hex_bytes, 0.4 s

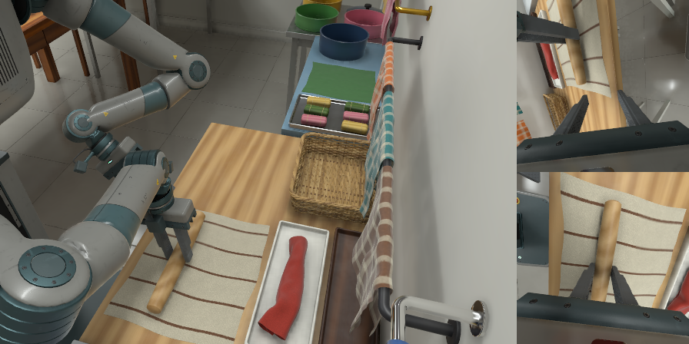R -163 766 565, 14 99 -3, 96 -14 -24, 37. L -235 754 746, 69 70 -18, -68 72 17, 68. Base. Camera 1616, 2 67 75, 100 -3 0

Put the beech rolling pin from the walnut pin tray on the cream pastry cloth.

8027FC81F80080080097280080080080080080078B800800800
